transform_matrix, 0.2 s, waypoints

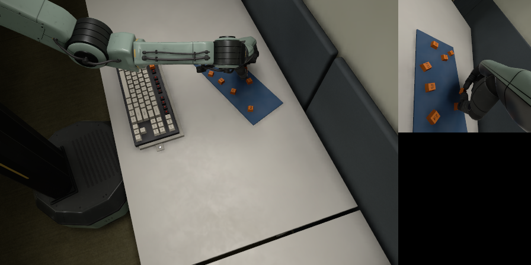R 755 -267 833, 30 -18 -94, 56 82 2, 1, tips 22 41 129, 25 70 131, 8 52 84, -13 48 74. Camera 370 -762 1620, 16 41 -90, 89 -46 -5
matrix: -0.770 0.565 0.297 0.755 0.536 0.825 -0.179 -0.267 -0.346 0.022 -0.938 0.833; gripper: 0.001; thumb: 0.022 0.041 0.129; index: 0.025 0.070 0.131; middle: 0.008 0.052 0.084; ring: -0.013 0.048 0.074

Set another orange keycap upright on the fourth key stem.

matrix: -0.738 0.614 0.279 0.742 0.584 0.789 -0.192 -0.261 -0.338 0.021 -0.941 0.850; gripper: 0.000; thumb: 0.023 0.045 0.127; index: 0.025 0.065 0.129; middle: 0.008 0.052 0.080; ring: -0.013 0.049 0.071
